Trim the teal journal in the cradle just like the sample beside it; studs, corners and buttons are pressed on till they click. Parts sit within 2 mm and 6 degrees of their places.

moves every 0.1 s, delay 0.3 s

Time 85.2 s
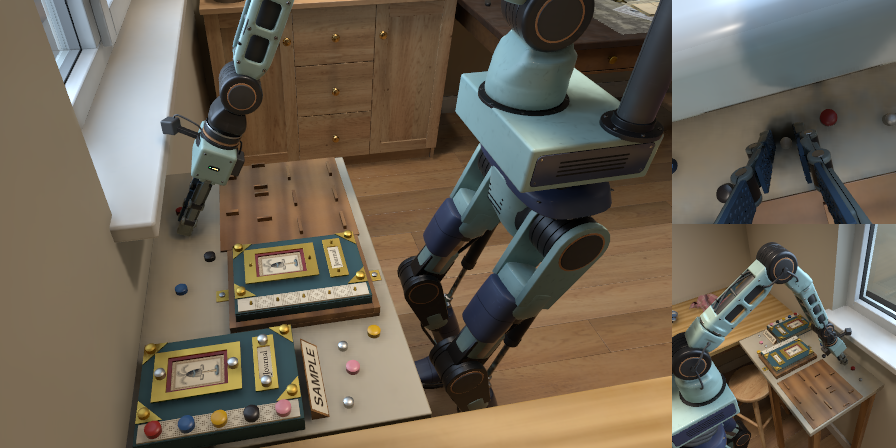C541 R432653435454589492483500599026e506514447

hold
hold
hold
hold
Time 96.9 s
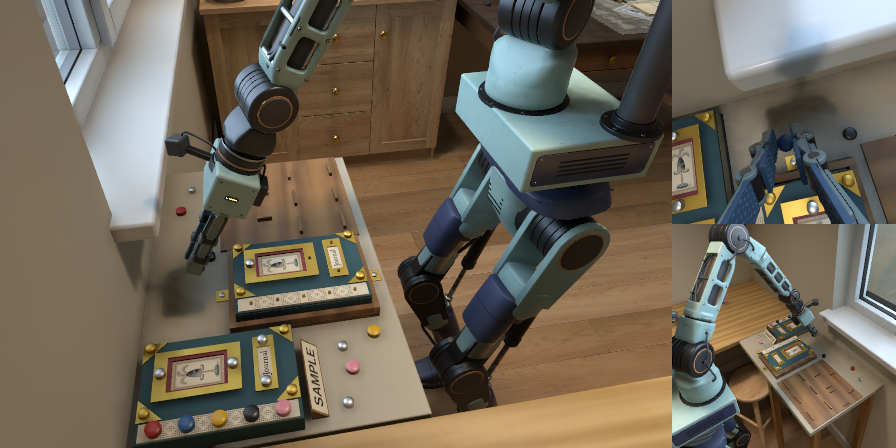C541 R450636392454589492483500599019e529503413

R544503485
R533507489
R519510494
R508509498
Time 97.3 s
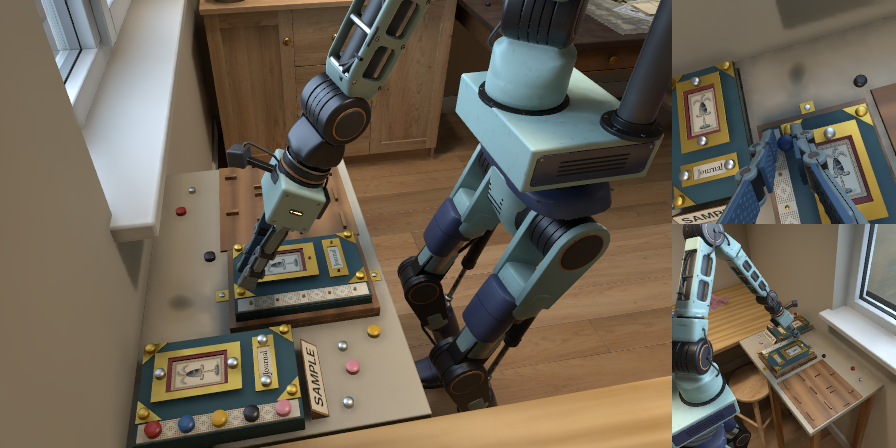C541 R471636384454589492483500599019e545499403

hold
hold
hold
hold
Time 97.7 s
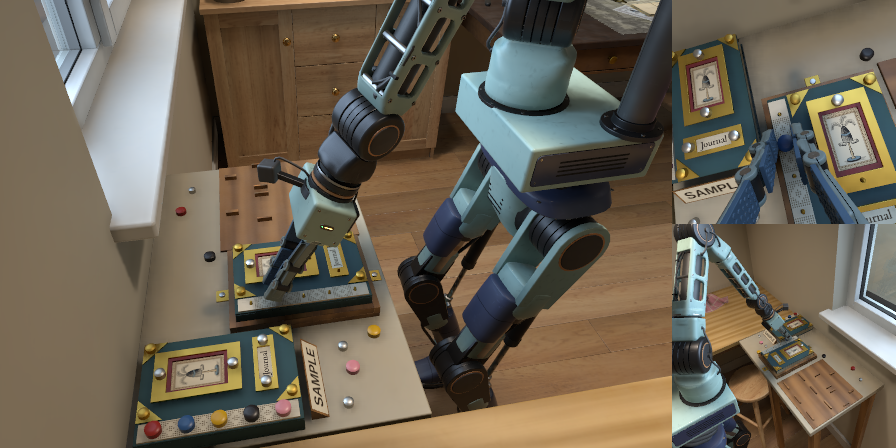C541 R478639382455589492483500599019e551500398

R500503499
R500505499
R500507500
R500508500
R500508500
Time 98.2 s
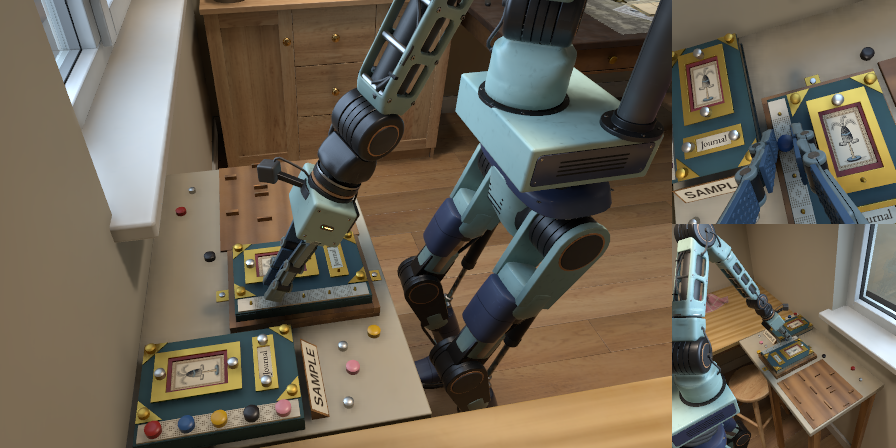C541 R478640382455589492483500599019e551501398

R499507500
R498511500
R497515500
R497516500
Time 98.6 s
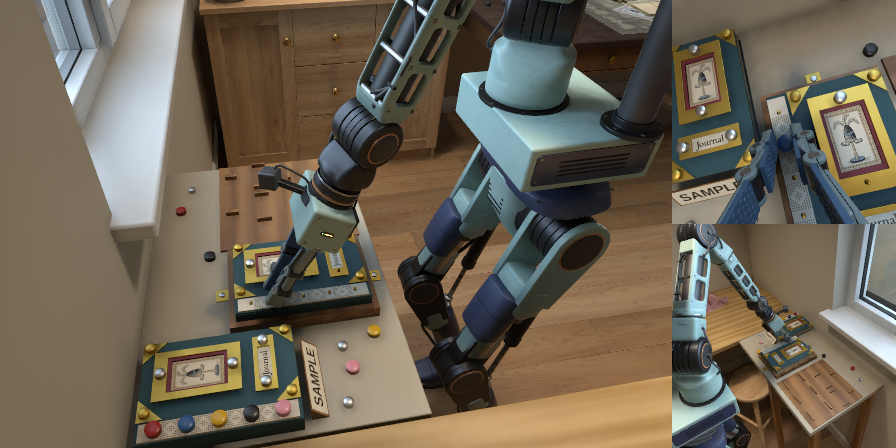C541 R478642382454589492483500599019e550502397

R497515499
hold
hold
R498508500
